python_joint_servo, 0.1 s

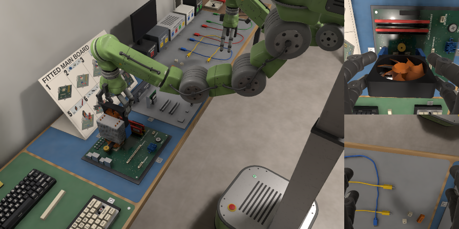R joints 6 -19 77 58 113 156 -3, 479 -236 160, 0 0 -100, -34 94 0, 126, tips 18 -74 147, 18 74 147, -18 74 147, -18 -74 147. L joints 28 27 31 59 111 159 94, 549 441 173, 0 -1 -100, -98 -19 0, 68, tips 18 42 146, 18 -42 147, -18 -50 146, -18 51 146. Torso joints 749. Base. Camera -148 957 930, 46 -56 -69, -78 -63 -2
right.servo_j([0.097, -0.325, 1.337, 1.010, 1.970, 2.723, -0.048])
right.gripper.move(0.126)
right.move_thumb(0.018, -0.074, 0.147)
right.move_index(0.018, 0.074, 0.147)
right.move_middle(-0.018, 0.074, 0.147)
right.move_ring(-0.018, -0.074, 0.147)
left.servo_j([0.484, 0.465, 0.544, 1.030, 1.941, 2.768, 1.648])
left.gripper.move(0.068)
left.move_thumb(0.018, 0.042, 0.146)
left.move_index(0.018, -0.042, 0.147)
left.move_middle(-0.018, -0.050, 0.146)
left.move_ring(-0.018, 0.051, 0.146)
torso.move(0.749)
base.move(0.000, 0.000, 0.000)

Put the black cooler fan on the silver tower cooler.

right.servo_j([0.097, -0.321, 1.329, 1.018, 1.957, 2.737, -0.060])
left.servo_j([0.484, 0.452, 0.530, 1.021, 2.033, 2.664, 1.739])
left.move_index(0.018, -0.042, 0.146)
left.move_middle(-0.018, -0.004, 0.136)
left.move_ring(-0.018, 0.004, 0.136)
